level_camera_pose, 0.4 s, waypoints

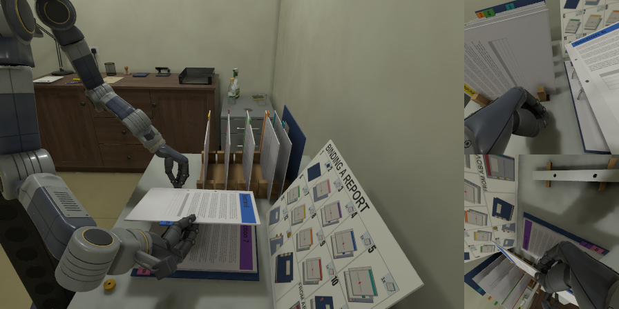R -84 412 446, 42 -6 91, 16 99 -1, 0, tips 16 40 123, 21 55 124, 5 54 124, -12 53 121, -27 53 109. L -174 511 730, 4 92 -39, -93 -10 -34, 0, tips 15 -42 124, 22 -51 126, 4 -49 125, -12 -51 122, -28 -53 109. Base. Camera 561, 0 48 88, 100 -1 0
R479603362542494591516599499000t500500500i500500500m500500500r500500500l500500500 L456628432504592461407490466000t500500500i500500500m500500500r500500500l500500500 B500500500

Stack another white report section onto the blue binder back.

R479613362545497589519598494000t502523489i499490496m500494497r501498499 L456628432504592461406490466000t501497500i500502499
